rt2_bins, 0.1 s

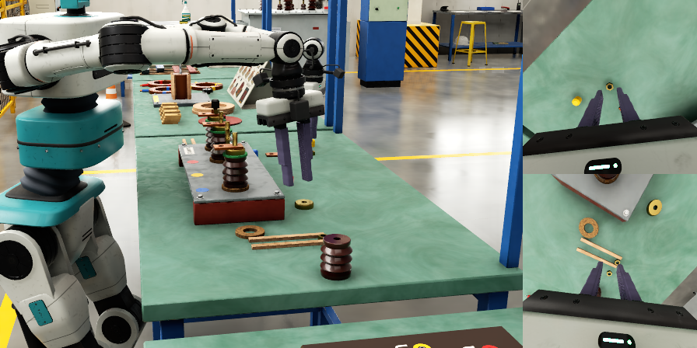R 616 -220 134, 12 0 -99, 77 64 9, 34. L 577 463 58, -1 -1 -100, -18 -98 1, 34. Base. Camera 761 -1531 532, -16 95 -28, 99 17 0

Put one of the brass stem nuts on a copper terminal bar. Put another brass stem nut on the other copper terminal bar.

0 136 122 121 125 127 152 188 128 128 127 128 128 129 187 128 128 128
